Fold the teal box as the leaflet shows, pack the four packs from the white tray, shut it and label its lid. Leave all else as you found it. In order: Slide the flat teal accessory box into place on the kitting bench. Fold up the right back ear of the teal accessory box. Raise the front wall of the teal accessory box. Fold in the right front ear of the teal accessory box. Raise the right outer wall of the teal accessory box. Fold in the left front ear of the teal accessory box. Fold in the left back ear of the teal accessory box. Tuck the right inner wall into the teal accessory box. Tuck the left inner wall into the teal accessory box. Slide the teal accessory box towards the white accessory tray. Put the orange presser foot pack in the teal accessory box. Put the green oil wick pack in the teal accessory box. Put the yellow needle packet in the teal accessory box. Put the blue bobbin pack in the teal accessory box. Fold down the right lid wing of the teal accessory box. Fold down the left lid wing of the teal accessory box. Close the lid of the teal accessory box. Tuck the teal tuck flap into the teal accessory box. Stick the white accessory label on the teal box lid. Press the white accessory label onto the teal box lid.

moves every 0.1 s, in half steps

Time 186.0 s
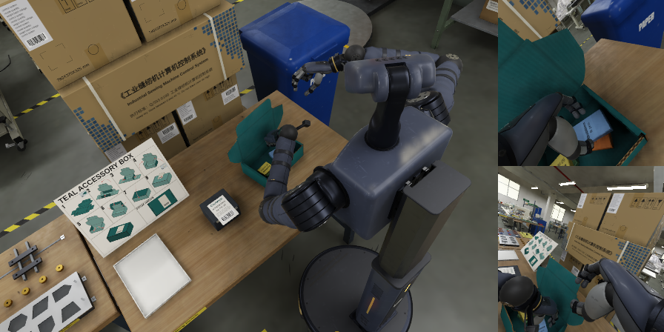C552 R520727508447582478417454530030t515524624i524569625m506569626r490540566l478539560e643711495 L493794498499600501552501414051t515486624i524421625m506421626r490457556l478458550e484759399

R490540543469518502500 L486414471507496492500r500501504l500501503e473498485
R487540542469518502500 L472436447514492485500r500502507l501502506e466512448
R487542542468518500500 L460456426520488479500r500501504l501501503e453518414
R489542541469518502500 L455464417523486475500r500500503l500500502e458520398
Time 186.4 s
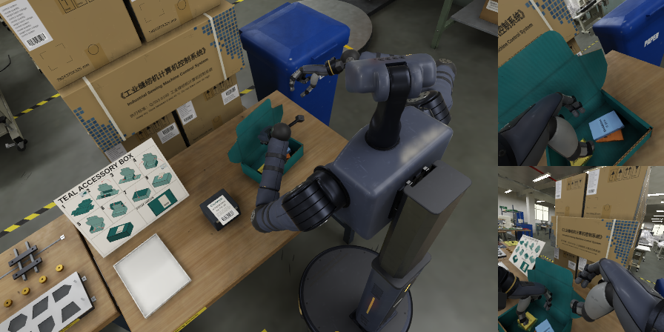C552 R517735517442574466422463551030t515524624i524569625m506569626r490540566l478539560e639716496 L488779488509599511557504418055t515488624i524419625m506418626r490459562l479461556e476761389

R489544541469518502500 L455466417525486474500r500500502l500500502e471518392
R489544541468518500500 L457468421525486474500r500501503
R490544543468518500500 L456470424523486475500
R490546543469520502500 L454472427523486475500l501500502
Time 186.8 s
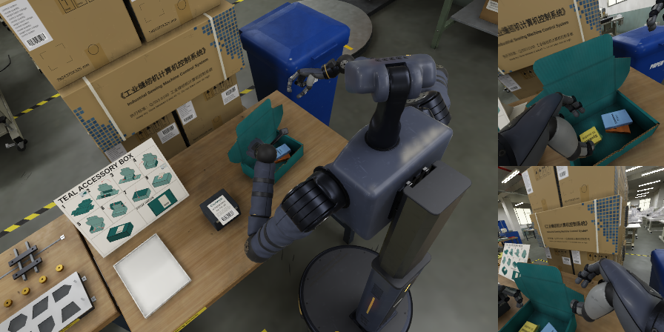C552 R514745526437564457431478569030t515524624i524569625m506569626r490540566l478539560e634722496 L479771471525592531566507426055t515489624i524419625m506418626r490460565l478461558e471764365

R490546543469520502500 L449472430523488475500
R490548543469518502500 L446474434523488475500
R485550538470516501500 L443474440525486474500
R468552513479512500500 L438476452525486474500
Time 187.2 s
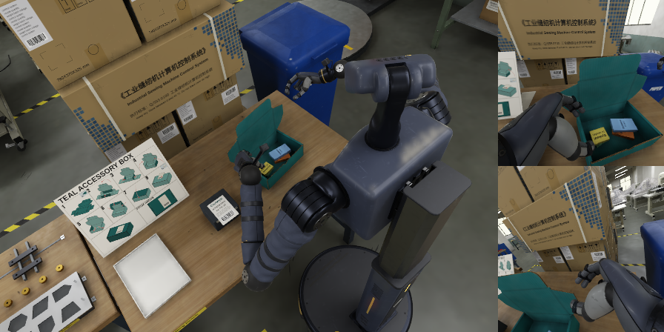C552 R511755535430553452441495580030t515524624i524569625m506569626r490540566l478539560e627728496 L468765457537578550575507434055t515489624i524419625m506418626r490460566l479461560e470761342

R456548488488508500500 L430476462523486475500
R468530484 L417476476523486475500
R489510493 L409478494523486475500
L408484520520488479500
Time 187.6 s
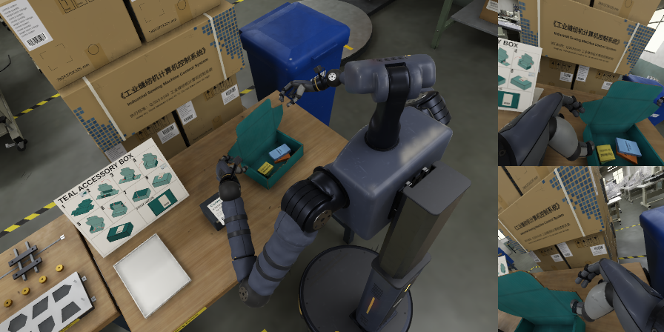C552 R505761532428550451444500583030t515524624i524569625m506569626r490540566l478539560e622731496 L451759452544560567582503443055t515489624i524419625m506418626r490460566l479461560e468756331

R501500502500500500500 L416492543514492485500
L454510561508494491500
L492526567506496494500
L509522543
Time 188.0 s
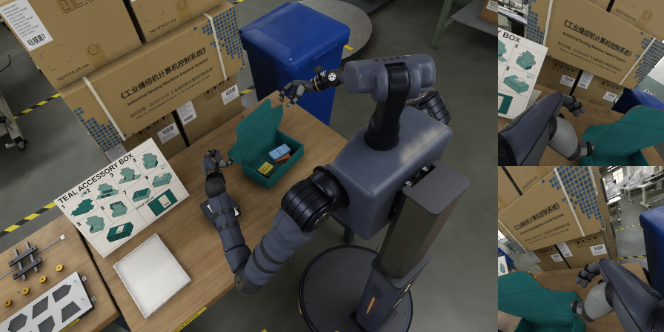C552 R505761533428550451444500583030t515524624i524569625m506569626r490540566l478539560e622731496 L440760464546551573585500447055t515489624i524419625m506418626r490460566l479461560e465758342

L508508514
L504500500
hold
R500500500 Le493494495
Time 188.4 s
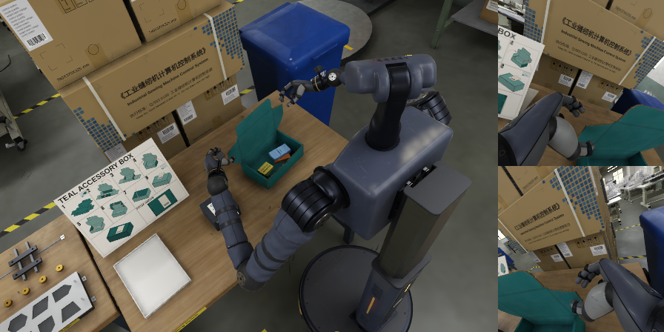C552 R505761533428550451444500583030t515524624i524569625m506569626r490540566l478539560e622731496 L441761466545550574585501447055t515489624i524419625m506418626r490460566l479461560e466759344

Le470476485
Le449456476
Le442446475
Le444442479
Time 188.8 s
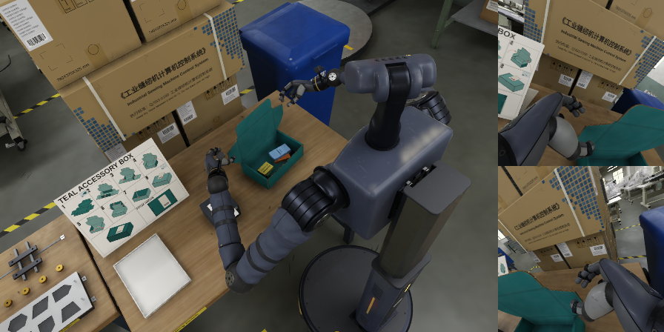C552 R505761533428550451444500583030t515524624i524569625m506569626r490540566l478539560e622731496 L441761466545551573585501447055t515489624i524419625m506418626r490460566l479461560e457751340

Le450444485
Le456446491
Le459448493
Le464454498
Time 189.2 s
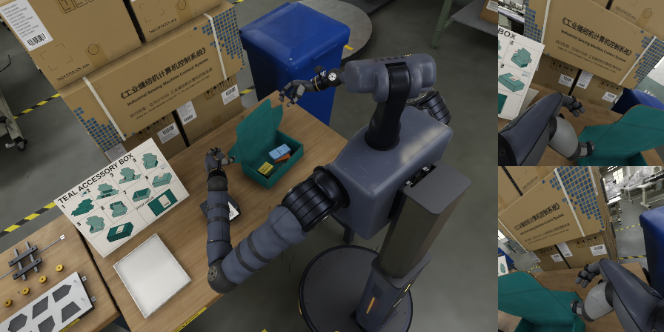C552 R505761533428550451444500583030t515524624i524569625m506569626r490540566l478539560e622731496 L441761466545550574585501447055t515489624i524419625m506418626r490460566l479461560e447739337

hold
hold
hold
Le497494499
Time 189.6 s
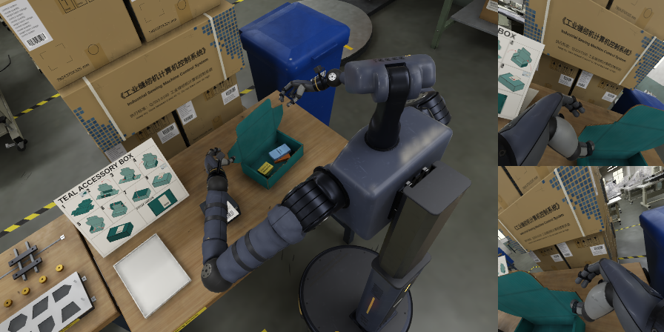C552 R505761533428550451444500583030t515524624i524569625m506569626r490540566l478539560e622731496 L441761466545550573585501447055t515489624i524419625m506418626r490460566l479461560e445736337

hold
Re497516490
hold
hold
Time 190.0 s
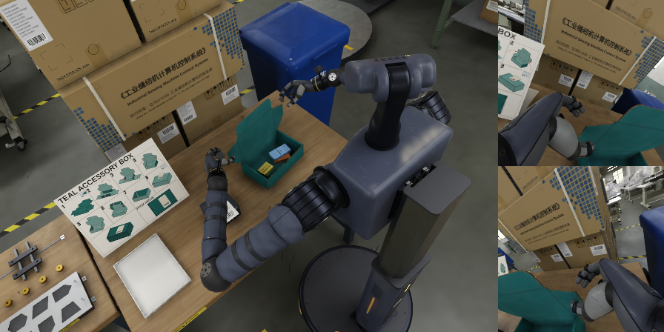C552 R505761533428550451444500583030t515524624i524569625m506569626r490540566l478539560e622733495 L441761466545550573585501447055t515489624i524419625m506418626r490460566l479461560e444735337

Re498508497
R500500500
hold
hold
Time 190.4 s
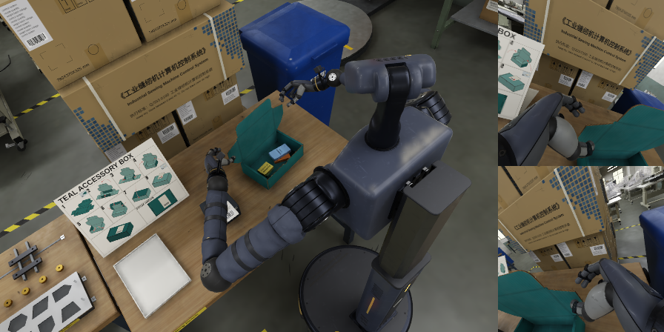C552 R505761533428550451444500583030t515524624i524569625m506569626r490540566l478539560e622734494 L441761466545550573585501447055t515489624i524419625m506418626r490460566l479461560e444736337

R492506493t500505500i500495500m500494500 L506506510t500495500i500505500m500505500
R481514488 L514514520
R475518484t500505500i500495500m500494500 L516516523t500495500i500505500m500505500
R475516484t500504500i499495500m500494500 L514516524t500496500i500505500m500506500
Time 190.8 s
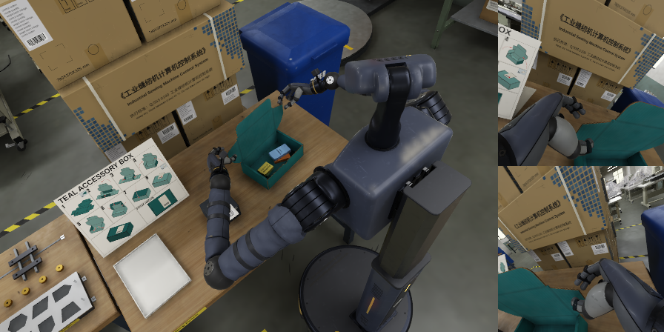C552 R502764531428550451444500583020t515529624i524564625m506563626r490540566l478539560e620736494 L443763469545550573585501447046t515484624i524423625m506423626r490460566l479461560e446739341

R477514483t500504500i500495500m500494500 L515516522t500496500i500505500m500505500
R480514486t500504500i500495500m500494500 L514514520t500496500i500505500m500506500
R488508491t500504500i500495500m500494500 L510508513500498500500t500496500i500505500m500506500
Rt500504500i500495500m500494500 Lt500496500i500505500m500506500
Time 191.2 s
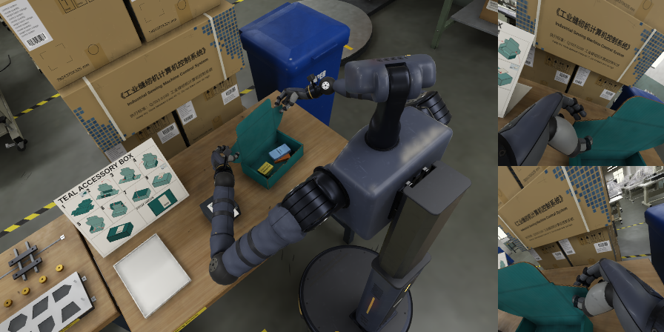C552 R498766528428550451444500583008t515534624i524558626m506556626r490540566l478539560e617737494 L446766474545550574585501447035t515480624i524430625m506430626r490460566l479461560e449744345

Rt500504500i500494500m500494500 L500500500t500496500i500505500m500506500
Rt500504500i500494500m500496499 Lt500496500i500505500m500506500
Rt500501500i500496500m500498499 Lt500496500i500505500m500506500
Rt501507497i499497498m500495497r500500499l501500499 Lt500496500i500506500m500506500
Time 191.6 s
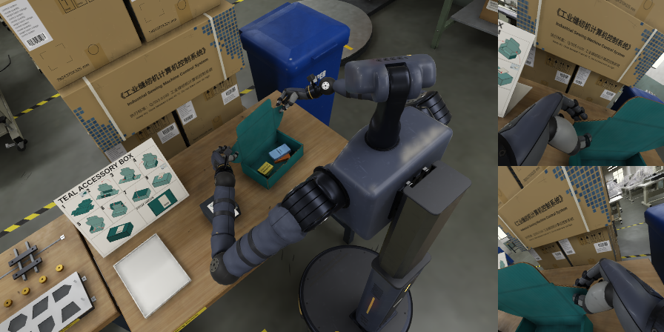C552 R498766528428550451444500583001t515536625i524552626m506553626r490540566l478539560e617737494 L446766474545550574585501448023t515475624i524436626m506438626r490460566l479461560e449744345

Rt501515495i498495497m499492496r500500497l501500497 Lt500496500i500506500m500506500
Rt502520492i498493496m499489494 Lt500496500i500506500m500506500
R500500500t502518493r500500497l501500497 Lt500495500i500506500m500506500
Rt502518493i498492497m498489494r500500497l501501497 Lt500495500i500506500m500506500
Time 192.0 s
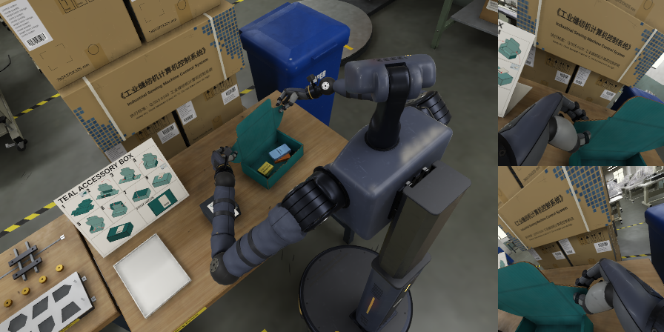C552 R498767528428550451444500583000t515539624i524551625m508552626r490540563l479539557e617737494 L446766474545550574585501448011t516470624i524443626m506445626r490460566l479461560e449744345

Lt499495500i500506500m500504499
Rt502518493r500500497l500500498 Lt499495500m500500499
Ri498493497l500500498 Lt500495500
Rr500501497l500500498 Lt500494500
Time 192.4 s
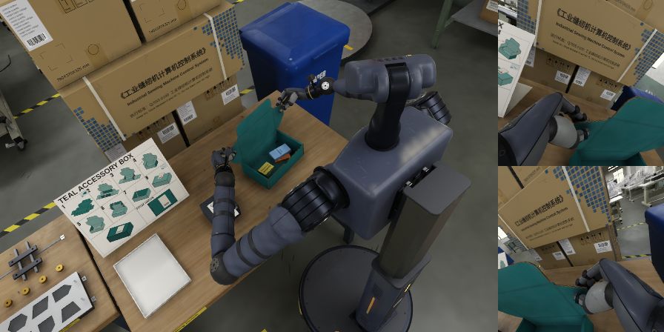C552 R498766527428550451444499583000t514538624i524551625m504552626r490540559l479539554e617737494 L446766473545550574585501448002t515465625i524449626m506447625r490460566l479461560e449744345

Lt501494498i499505498m500504498
Lt501488495i497509496m499508496r500499498l500500497
Rm502489494r500501499l500501499 Lt502482492i496512495m499512495r500500497
Li497510496m499510496r500500497
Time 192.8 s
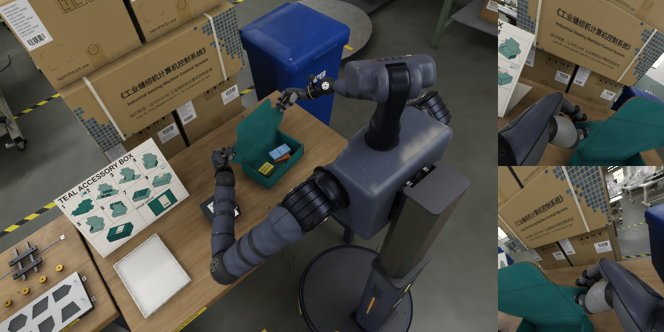C552 R498766528428550451444499583000t514538624i524551625m505552626r490541557l479540552e617737494 L446766474545550574585501448000t515463624i523450625m506449625r490460564l479461557e449744345

Lr500500497l501499498
R501500497500504500500r499501499l500501499 L503500498500498500500t502481493r500500497l501499498
R505500493501514497500 L509502495498488501500l501499498
R508500486501520497500 L514502492498480501500r500500497l500500498
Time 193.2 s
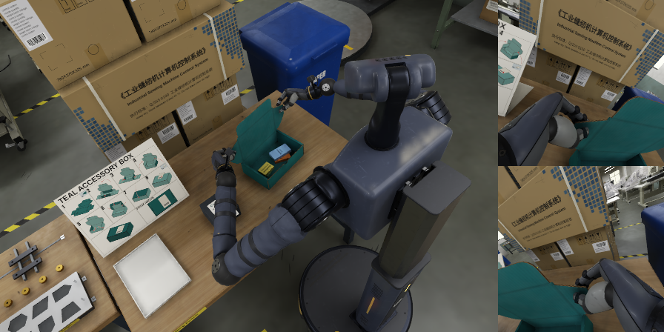C552 R498767527427551455448500585000t515538624i524551625m509552625r490542556l478541551e619736494 L446766473542551575587501451000t515463624i524451625m506449625r490460561l479460555e451747345

R508502482499522498500 L516502491498478501500
R505502481499522498500 L517502493497476502500r500499497l500500498
R502502480501526497500 L518502495497472502500e558548513
R501502478501530497500 L520504495497470499500
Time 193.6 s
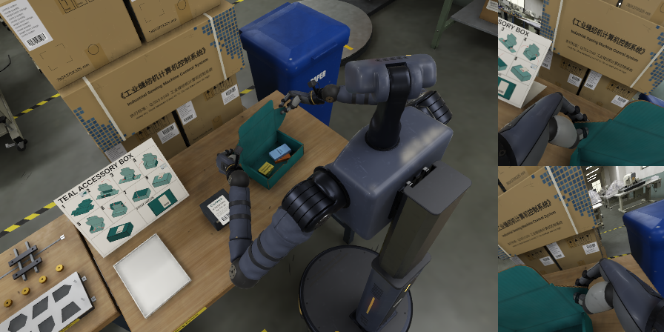C552 R500767525421553469463500593000t515539624i524550625m509552626r490542556l478542551e623741490 L449766471527553580595501468000t514462624i524451625m506448626r490459558l479459553e462757345

R502502476501534497500i498494497m496487493r500501499 L526504497497468499500t503482493m499510494r500499499l500499499
R500502472501536497500 L530502499497464499500
R498502471499538498500 L529502502497462499500
R494504473498538497500t507517494 L529502506496462500500m500512493r499499499l500499499
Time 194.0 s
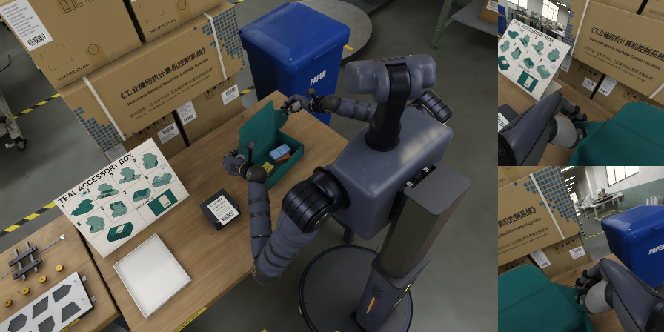C552 R501766521416554491488499599000t512539623i523551625m501552626r490543556l478542551e619756474 L452766470505555584600501493000t514462623i524451625m505448626r490458557l478459552e479767352

R491506473498538497500 L532502512496462500500e576530560
R487506473498538497500 L532502516496464498500e562518564
R481504471497538495500t505518493i498491496m504489494 L533504522496464498500i496512495m502510495r500499500e537508569
R480504470497536495500e429528444 L532504523495464499500e517500571
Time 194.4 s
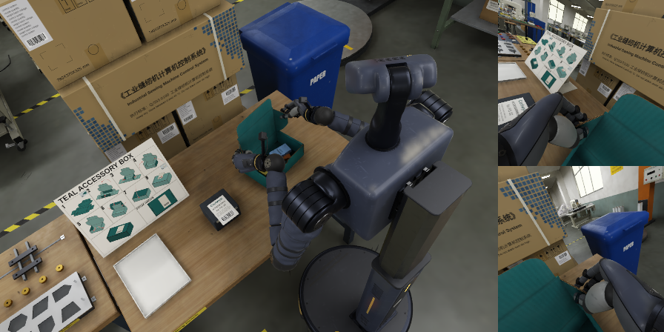C552 R500766517419556514517499599000t515539624i524553625m504550625r490543556l478542551e606767459 L457766471482557580598500521000t516462624i525448626m504450624r490458556l478458551e491771364

R483506470495534496500t503518493i497489496m502491495e441516465 L530504520495468499500m501507497e510496566
R491506468495526499500e462508478 L530506513498474497500e504494548
R505514465493512500500t499518493e494506481 L533514497500488493500e497498515
R516522463489502501500 L535522485502500492500e503502485
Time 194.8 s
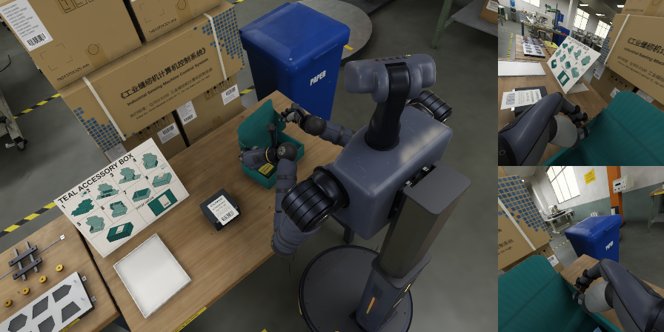C552 R500767512424558529537501593000t517539624i523555626m508553626r490543556l478542551e599769453 L461767472468558575591498541000t517463624i527447626m506450625r490457556l478458551e492771373

R521530465487498505500 L534528478503504489500t498482493e513506470
R519534469485496506500i498488495m497487493 L533532481504504486500e510506469
R516540472482496505500 L530536483505504485500e494502469
R516544475482496505500i499489496m498486493 L526540485505504485500e486500467
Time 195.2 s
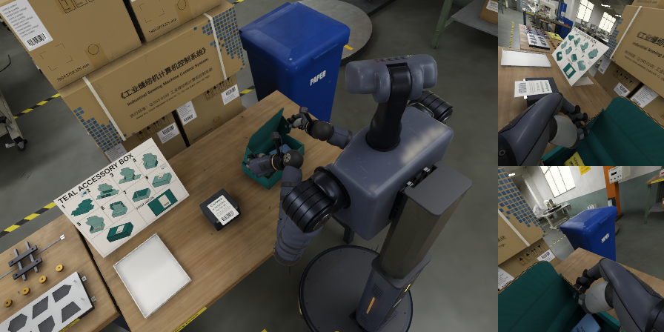C552 R506772507421556526537510592000t516539624i523554626m506553626r490543556l478542551e606771448 L467772466472557577591490541000t516463624i527447626m506449626r490457556l478458551e493772366

R515546478482496505500 L522544485504504484500e495500466
R512548481482496505500t500517493i498488495 L518548487504504484500e503502466
R511548487481496506500i497489495m495484491 L514550488504504484500t501482493i493515493m499510494
R508550491481496506500 L510550490507504484500
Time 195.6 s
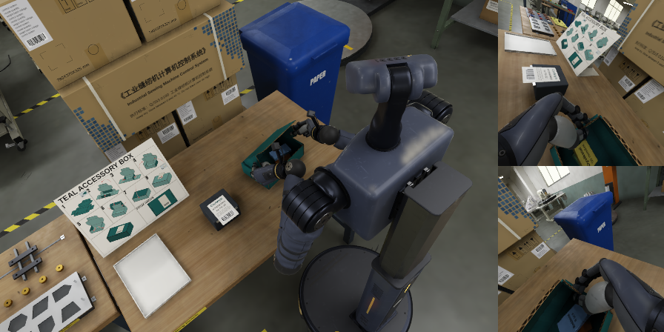C552 R510780503418554520536521591001t514537624i525552625m510554627r490543556l478542551e613771444 L471780462478555580589479540001t513464624i525449626m506448626r490457556l478458551e493772359

R507552492483496507500t503519493i497492497 L507550492507502484500e521502468
R502546492487498505500t506520493i497494498 L504544495504502486500t505480493i498512495m500510495
R500530496489498501500 L502526499
hold
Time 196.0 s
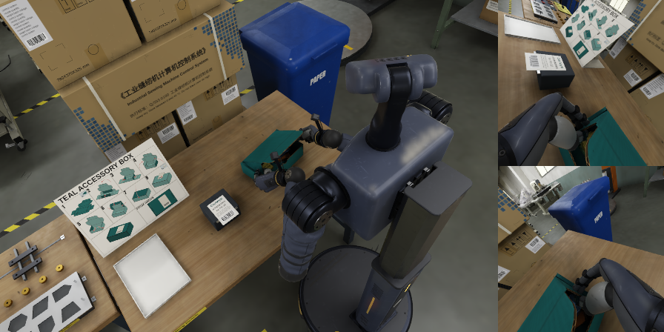C552 R511787502416552516535529589002t512536624i523552625m510554627r490543556l478542551e616771441 L472787461481554582588471539002t512466624i524450625m506448625r490457556l478458551e497772354

R497510499t508521492
hold
Lt506479493
Rm495483491
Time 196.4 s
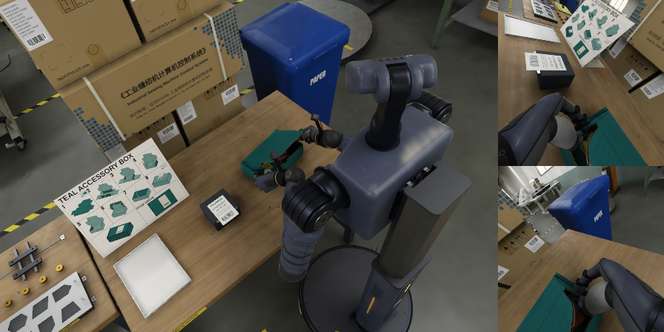C552 R512788502416552516535530589002t515536624i523552625m510554626r490543556l478542551e616771441 L472788461481554582587471539002t513466624i525450625m506448625r490457556l478458551e497772354

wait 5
Ri499495498 Lt507478493i495512495
Lt504486496i497508497m500507497
Lt501497499i500502499m500502499
Lt500501500i501499500m500499500
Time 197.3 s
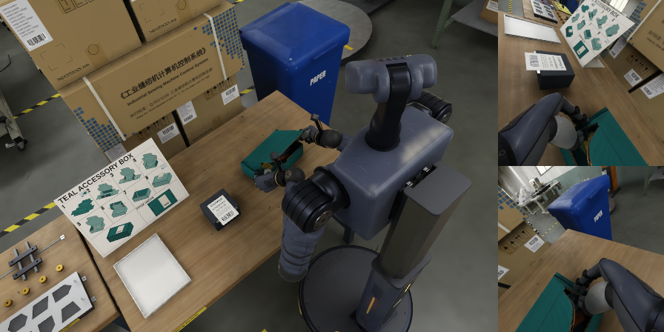C552 R511788502416553516535530589002t515536624i524552625m508554626r490543556l478542551e615771441 L472788461481554582587471539003t513467624i525450626m506448625r490457556l478458551e497772354

Lt500502500i501497500m500497500
L501504502501502497500t500503500i500496500m500495500
Lt500504500i501493500m500491501r500500501l500501501
L499504503t501513500i499485499m500480501r500501502l501502503
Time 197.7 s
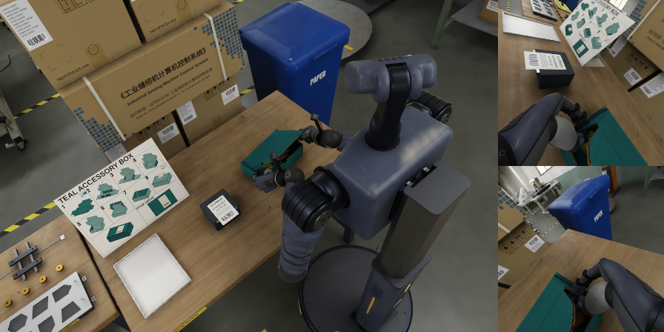C552 R511788502416553515535530589002t515536624i524552625m508554626r490543556l478542551e615771441 L472788461482553583587470538010t513471624i525446625m506446624r490457556l478458551e496772353

Lt502519500i501476500m500470500r500502506l501502506
Lt502524500i501472500m499463499r500501504l500501503
Ri499496499m496483490 Lt501525499i499472500m499459497l501502503
Lt501522499i498473500m500475500r500502503l501501503
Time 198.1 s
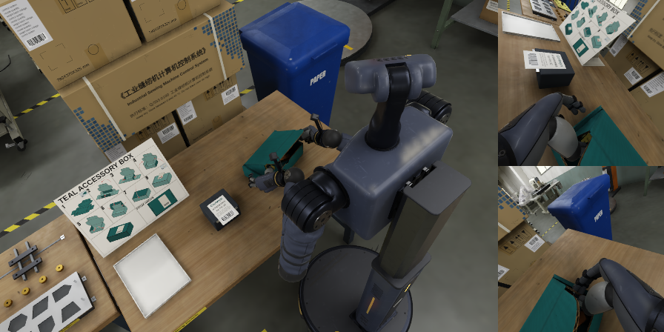C552 R511788502416553515535530589001t516537624i524552625m508553626r490543556l478542551e616771442 L472788461483554583587470538071t515496625i526414626m505406623r490459561l478460556e496772353

Lt500515499m501489502r500502504l501501503
Lt500506499m501500503
Lr500500502l500500501
Lr500499501
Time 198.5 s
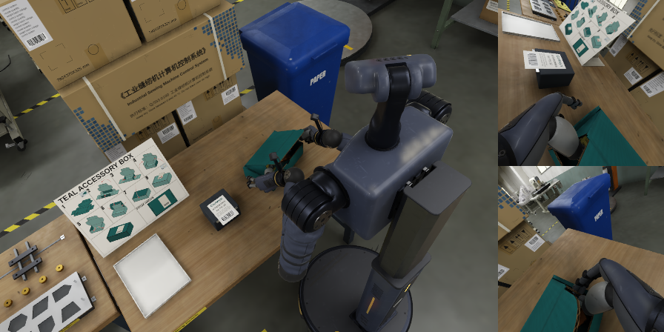C552 R511788502416552515534530589000t516537624i524552625m509553626r490543556l478542551e616771442 L472788461483554583587470538096t515510623i524398625m506396625r490460565l479461559e496772353

Lr500499501
L500498500
L500494500
L500490500
L502490499
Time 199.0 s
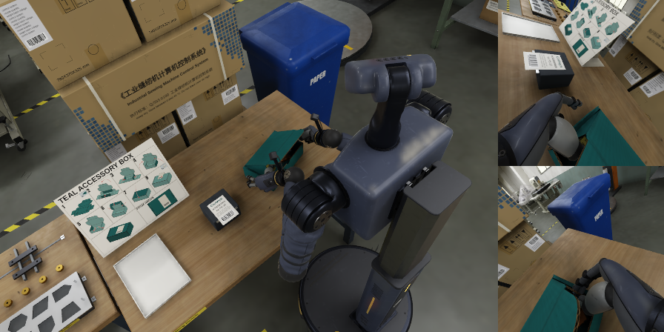C552 R511788502416552515534530589000t516537624i524552625m509553626r490543556l478542551e616771442 L472787461483554583588470538096t515510623i524398625m506396625r490460566l479461559e496772354

L506490494
L515488487
L525484474500502500500
L530484460
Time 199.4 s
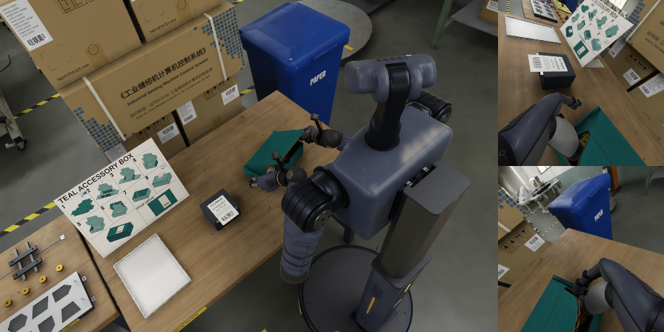C552 R511788502416552515534530589000t516537624i524552625m509553626r490543556l478542551e616771442 L475784458483554583588470537096t515510623i524398625m506396625r490460566l479461559e498772351

L521484451497508499500e492492454
L489486453492520498500e452482444
L459488457486530496500e421470442
L442488459484534496500e404456440
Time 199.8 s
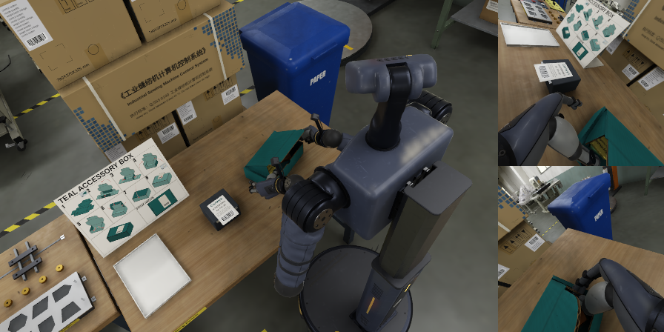C552 R511788502416552514534530589000t516537624i523552625m509553626r490543556l478542551e616771442 L475781448495559581591470527096t515510623i524398626m506396625r490460566l479461559e490768340

L442482466484536496500e401448451
L451472487483534494500e407452482
L458462510482532492500e413462517
L457454534479530491500e416466550
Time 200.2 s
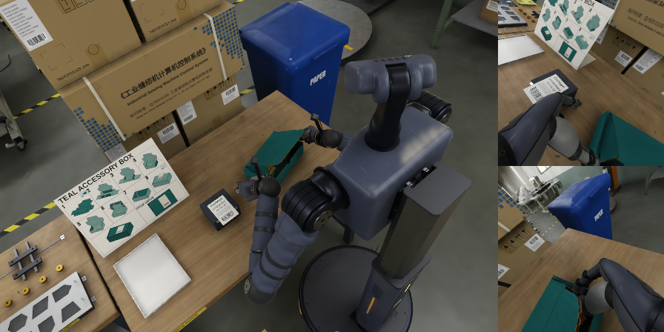C552 R511788502416553514534530589000t516537624i524552625m509553626r490543556l478542551e616771442 L464776444517568571595468507096t515510623i524398626m506396625r490460566l479461559e470759335

L455454546477530492500
L459462553477530492500
L466472558477530492500
L478480570477530492500
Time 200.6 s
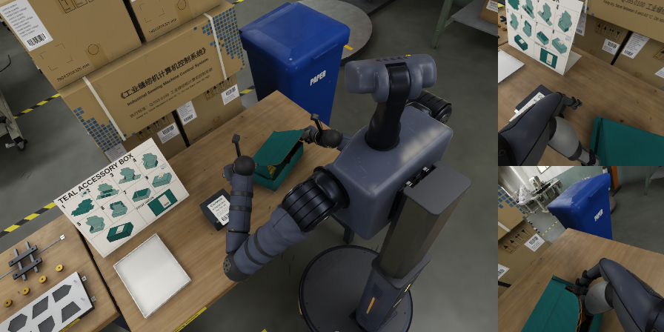C552 R511788502416553514534530589000t516537624i524552625m509553626r490543556l478542551e616771442 L456768454536577553592463492096t515510623i524398626m506396625r490460566l479461559e455752352

L487486579476528491500
L496490583474528492500
L504494580475528493500
L515500574475526496500
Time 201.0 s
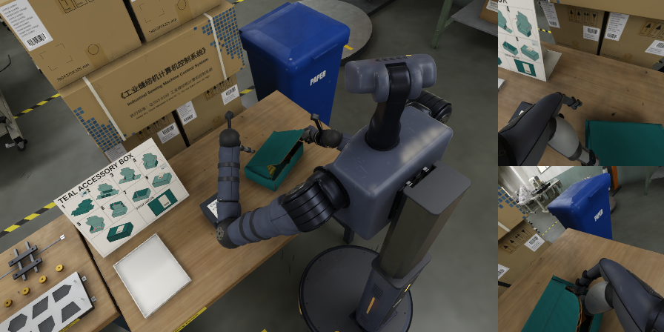C552 R511788502416553514534530589000t516537624i523551625m509553626r490543556l478542551e616771442 L455766470550582528587454480096t515510623i524398626m506396625r490460566l479461559e451746377

L523506568473524497500
L530512568472524495500
L533518566472524495500
L533524557471524498500
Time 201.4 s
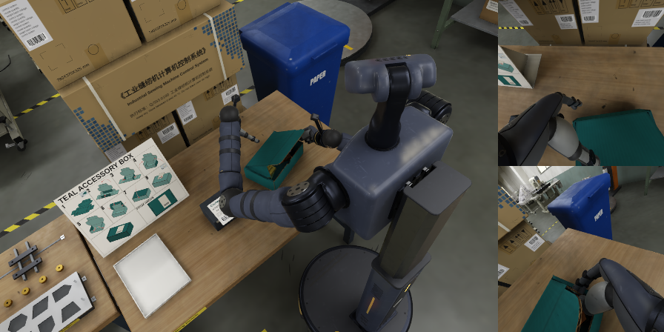C552 R511788502416553514534530589000t516537624i523551625m509553626r490543556l478542551e616771442 L462768484556583501580446475096t515510623i524398626m506396625r490460566l479461559e455738400

L528534544474522499500e522452575
L518554524481514499500e513470543
L507562505488508500500e514496517
L503542498e509506504
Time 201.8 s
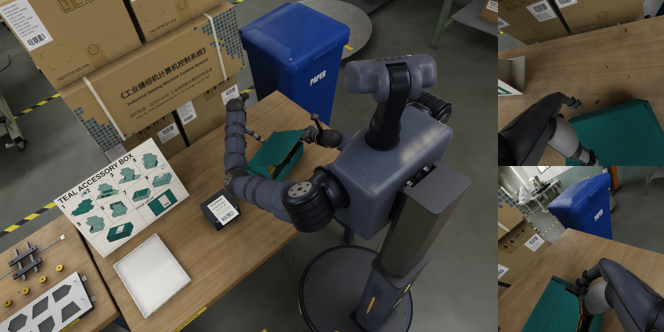C552 R511788502416553514534530589000t516537624i523551625m509553626r490543556l478542551e616771442 L466778489556581481576441474096t515510623i524398626m506396625r490460566l479461559e460732411

Le502504499
hold
hold
L505504488502492499500
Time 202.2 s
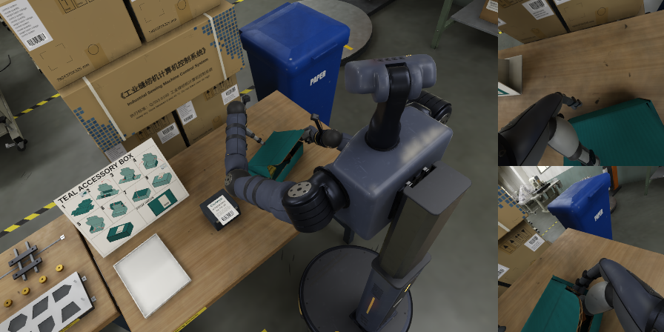C552 R511788502416553514534530589000t516537624i523551625m509553626r490543556l478542551e616771442 L466780489556581481576441474096t515510623i524398626m506396625r490460566l479461559e460733411

L511508475502486499500e485516469
L513514470500484500500e480514465
L513518474501484502500e486514471
L514524480501488502500
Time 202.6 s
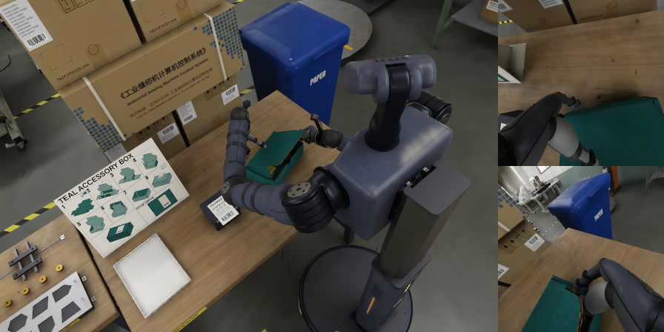C552 R511788502416553514534530589000t516537624i523551625m509553626r490543556l478542551e616771442 L469783484557581488579442482096t515510623i524398626m506396625r490460566l479461559e457736404

Rt504519493i499496498 L511526487500492500500
L506518494500496500500
hold
hold
L500500500
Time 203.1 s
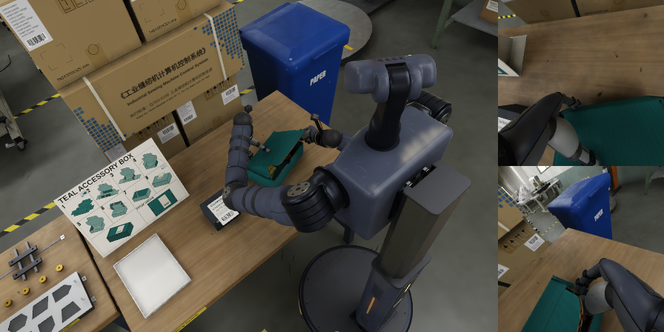C552 R511788502416553514534530589000t516537624i524551625m509553626r490543556l478542551e616771442 L471786482557581490580442485096t515511623i524398626m506396625r490460566l479461559e457739402

hold
Rt502510497i500498499m498492496 Lt500499501
R500502500t500501500i500500501m500499500
Rt500499500i500502500m500502500
Rt500497500i500503500m500503500 Lt500499500
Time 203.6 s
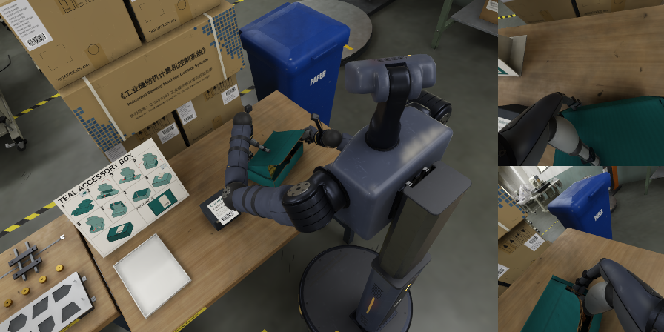C552 R511788502416553514534531589003t516535624i524553625m509554626r490543556l478542551e616771442 L470786482557581490580442485096t515510624i524398626m506396625r490460566l479461559e457739402

R500500500t500497499i500504499m500504499 Lt500499500
R502496499t500493500i500509500m500512500r500499502l500499501
R503490501t500495500i500508500m500513499r500498506l501498505
R503488501t500498501i500506501m498511500r500499504l500499504
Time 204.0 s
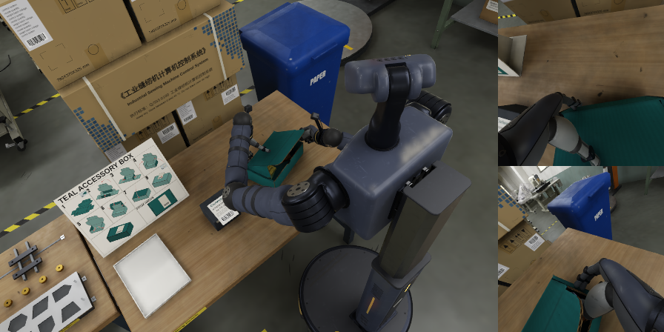C552 R512787502416553514534531589019t516529624i524562625m509565625r490541559l478540554e616771442 L470786482557581490580442485096t515510623i524398626m506396625r490460566l479461559e457739402

R509488495m497504500r500498504l501498504
R517486486t499501500i500501500m498498500r500499505l501499504e519496496
R532484479m499496500l501500504e534494492
R549484477e549490486
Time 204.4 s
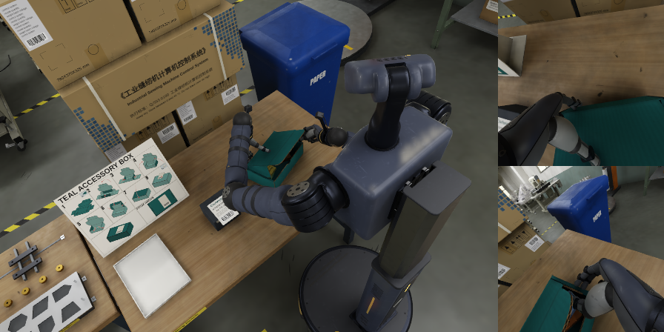C552 R517784498416553514534531589018t515530624i524563625m506565625r490540565l479539559e620770441 L470786482557581490580442485096t515510623i524398626m506396625r490460566l479461559e457739402

R545488481i500501500r500500502e545490486
R522492490l500500501e521494493
Re503498498
hold
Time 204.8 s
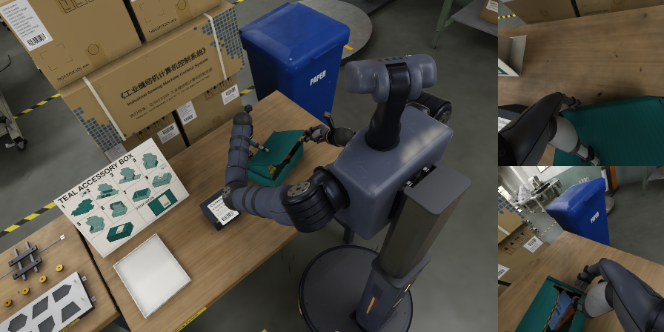C552 R521782496416553514534531589018t515530624i524564625m506564625r490540566l479539560e626769439 L470786482557581490580442485096t515510624i524398626m506396625r490460566l479461559e457739402

Lt501500500
R504500500507496496500t500504500i500495500m500496500 Lt502500500
R513498499518488492500
R517496497525482488500i500495500m500495500
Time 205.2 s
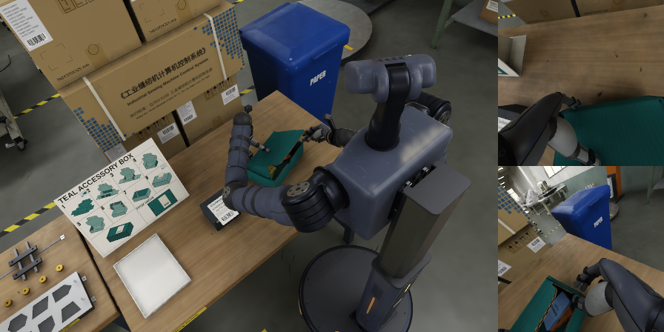C552 R523782496418555514530521593011t515533624i524560625m506561625r490540566l479539560e628768440 L470786482557581490580442485096t517510623i524398626m506396625r490460566l479461559e457739402

R516496496529480486500t500503500i500495500m500495500 Lt502499500
R514494492530480488500t500503500i500495500m500495500 Lt501499500
R514492492530482488500t500503500i500495500m500495500e536480514 Lt499499500
R511492491528482489500t500504500i500494500m500495500
